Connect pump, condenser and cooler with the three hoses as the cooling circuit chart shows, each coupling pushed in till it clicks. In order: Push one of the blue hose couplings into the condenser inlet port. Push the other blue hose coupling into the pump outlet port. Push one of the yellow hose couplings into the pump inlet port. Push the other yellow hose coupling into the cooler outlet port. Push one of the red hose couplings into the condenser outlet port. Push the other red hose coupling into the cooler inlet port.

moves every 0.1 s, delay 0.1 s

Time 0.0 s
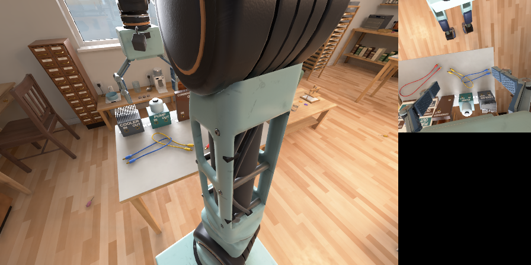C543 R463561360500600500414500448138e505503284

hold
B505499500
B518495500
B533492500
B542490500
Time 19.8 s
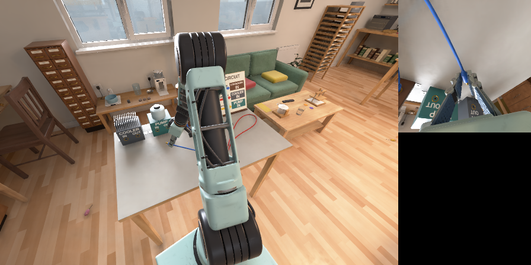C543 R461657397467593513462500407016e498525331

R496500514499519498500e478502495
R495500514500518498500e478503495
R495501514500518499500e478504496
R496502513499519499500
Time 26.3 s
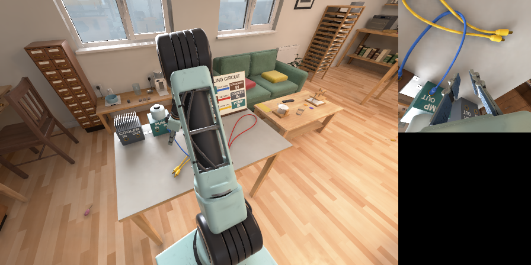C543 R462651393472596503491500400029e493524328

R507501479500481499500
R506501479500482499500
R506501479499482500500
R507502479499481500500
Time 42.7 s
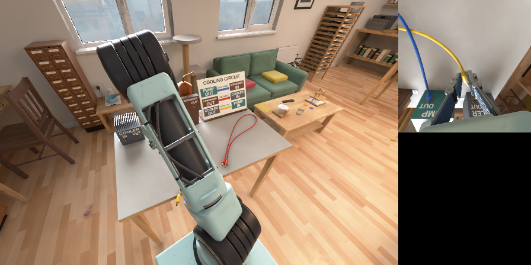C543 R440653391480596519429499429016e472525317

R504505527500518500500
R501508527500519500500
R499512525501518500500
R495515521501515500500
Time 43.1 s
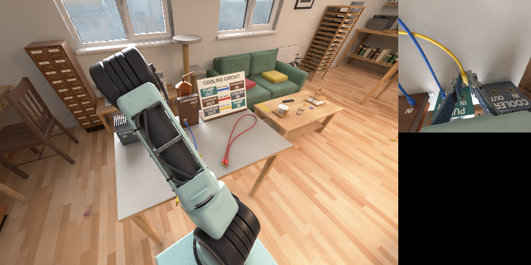C543 R440657402486596524413500451016e464533320

R493513519501510500500
R492510519
R493505514
hold
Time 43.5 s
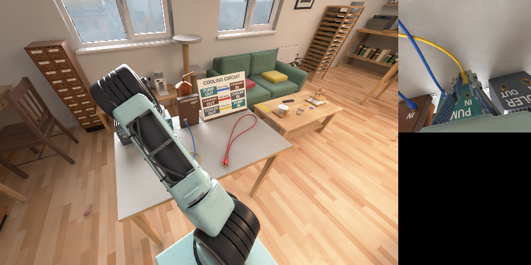C543 R438662410489596526409500459016e460541324

hold
hold
hold
hold
hold
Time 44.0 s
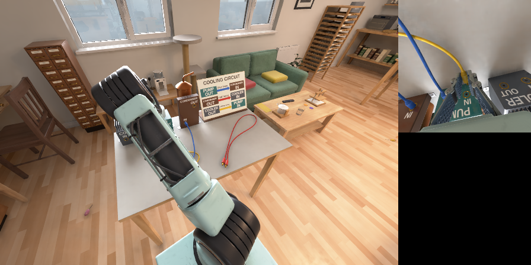C543 R437661410488596526409500459016e460541324

R500500505499501500500
R500500510499502500500
R501500514
R502500514500501500500
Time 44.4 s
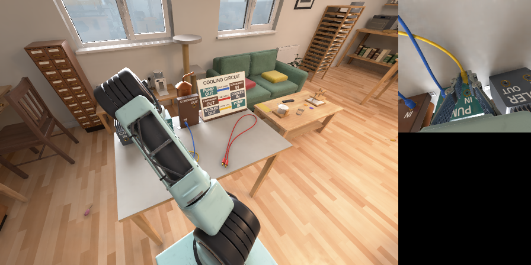C543 R437662414489596525408500461016e460543326

R500499514500501500500
R498500513500501500500
R497500511
R497500509
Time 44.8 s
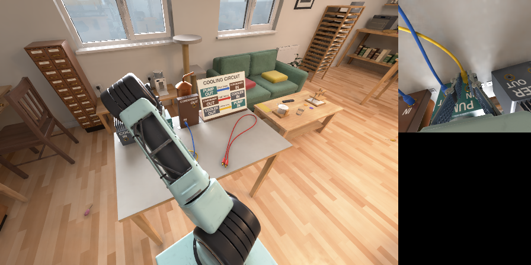C543 R437661420489596525408500462016e460547329

R497500508
R497500508
R496499509
R496499510
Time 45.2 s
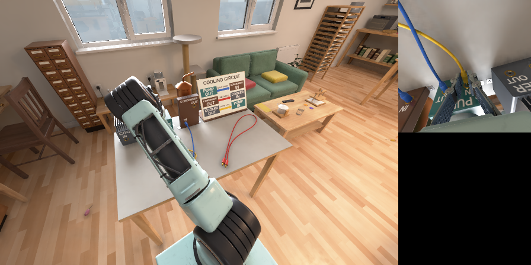C543 R435661423489596525408500462016e459550332

R496500511502501500500
R496499511502501501500e497506501
R496499512503500501500
R495498514
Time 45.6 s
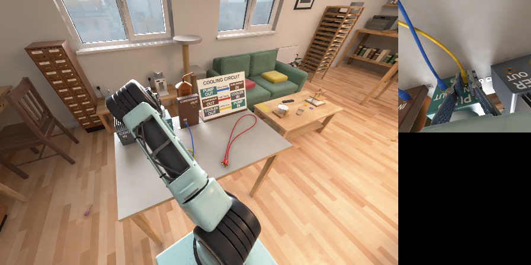C543 R434661425489596525408499462016e458552333

R495498515504501501500
R496498513
hold
hold
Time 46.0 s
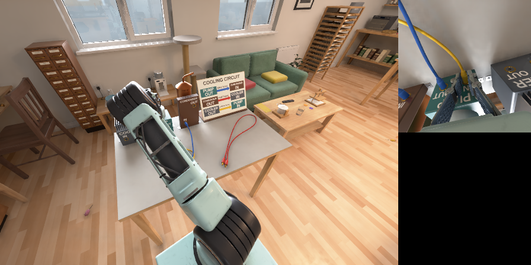C543 R434661426489596525408500462016e458553334

R498499508502501501500
R499500503501501500512
R500501501500501500500
hold
hold
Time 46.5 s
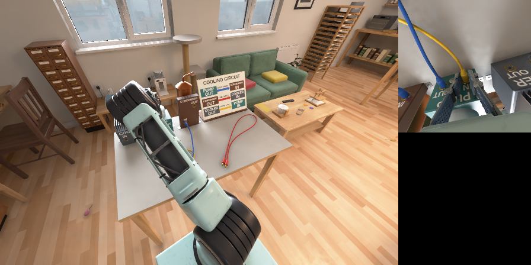C543 R434661425490596525407500462029e458553333

R500498499
R502490494
R506482488500498500500
R508480483500493500500
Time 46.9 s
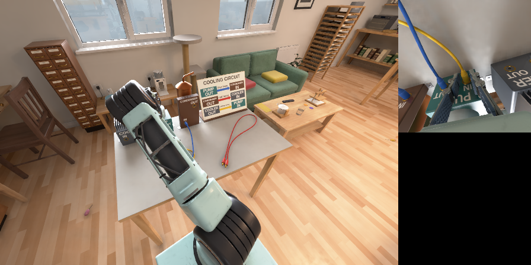C543 R435659424489596525407500462029e459548330

R508484480500487500500
R509489478500483500500
R510491478499481500500
R510494478499481499500
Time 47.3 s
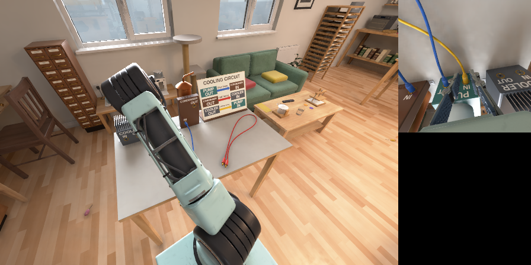C543 R439652415484596523417500444029e467536327

R510496477499481499500
R509498477499481500500
R510498477499481500500
R510499478499481499500e514489496
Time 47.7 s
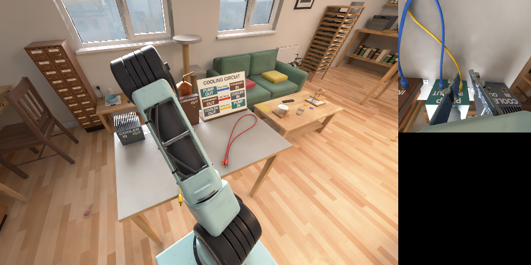C543 R443650405479596517437500422029e475529325

R510500477499481499500e513491497
R510501477499481500500e515491498
R511501478499481500500
R510501477500481500500
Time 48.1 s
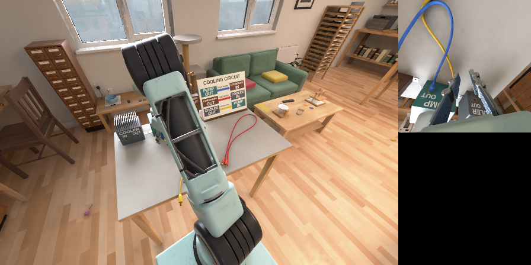C543 R447650395475596510462500408029e482525324

R510501477500481500500
R510500477499481499500
R510500477499481499500
R510501476499481499500
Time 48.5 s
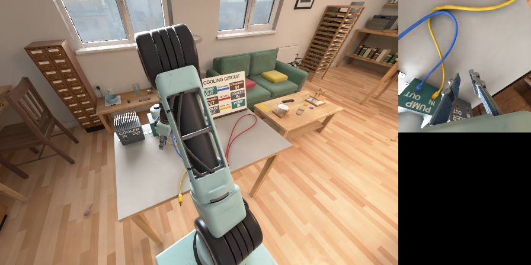C543 R452650385474597503490500401029e487521322

R510501477500481500500
R510501477500481500500
R511501477499481499500
R511500477499481499500
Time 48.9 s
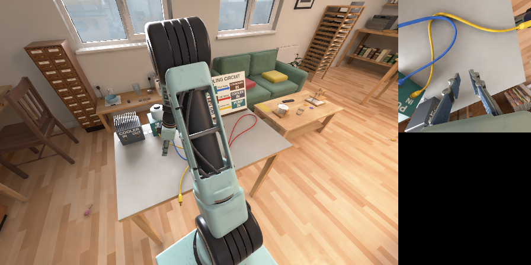C543 R456651374475597495519500402029e492518320

R510500477500481500500
R510500477500481500500
R510501477500481499500
R510501477499481499500
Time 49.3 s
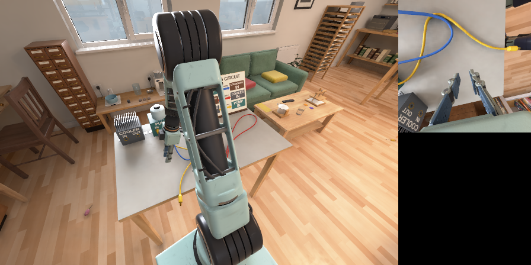C543 R460651364478597489546500411029e495516318

R511501477500481500500
R511501477500481500500
R510500477500481499500
R510500477500481499500
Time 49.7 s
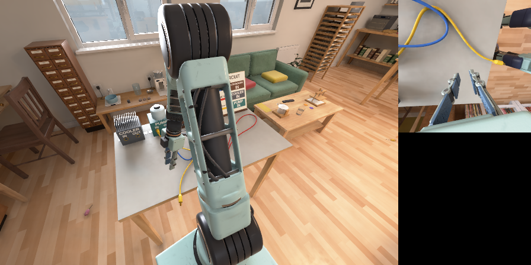C543 R465651354482597483570500428029e498514315

R510501477500481500500
R511501478500481500500e500496492
R511501478500481499500
R510502476500481499500
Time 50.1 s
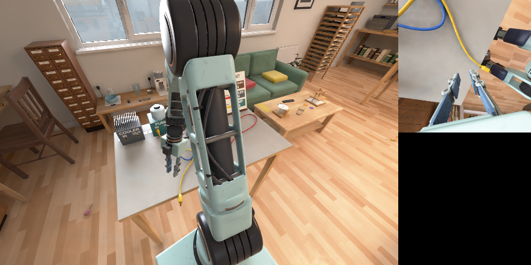C543 R470651344488597479587500451029e498512311

R510503477500482500500
R510505477499481500500
R510507479500481500500
R509510481500481500500
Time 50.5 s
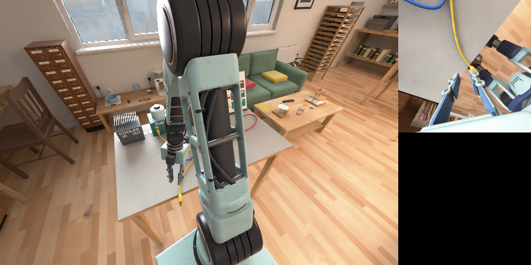C543 R474653334495597477598500478029e499510308

R508513482500482499500
R506516486500483499500
R504516491500485500500
R502516496500489500500e498508516
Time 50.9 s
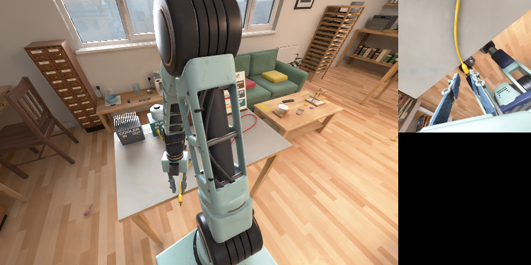C543 R477659327501597477600500505029e497512312

R501514499500492500500e501508517
R500508500
R500503500
hold
